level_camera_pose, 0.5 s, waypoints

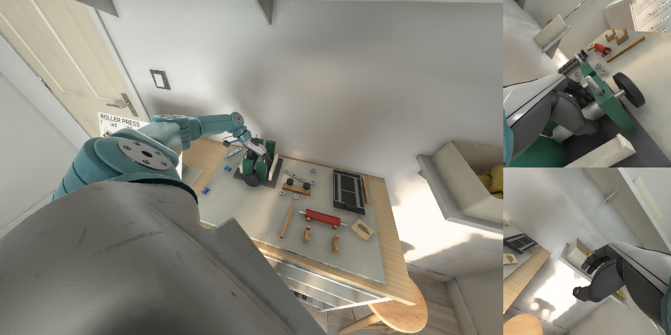R 509 320 -45, 21 88 42, 39 -47 79, 40, tips 15 19 124, 24 74 126, 6 74 125. L 29 557 528, 5 99 -15, -95 9 28, 43, tips 15 -17 125, 24 -76 126, 7 -76 125. Base. Head 51 47. Camera 1503, 0 73 68, 100 0 0
R627580239521588542539453579040t500500500i500500500m500500500 L507639382505599485405509528043t500500500i500500500m500500500 B500500500 E500500

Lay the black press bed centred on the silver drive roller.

Rt500499500m500499500 L507634382505599485405509528042t500499500i501499500
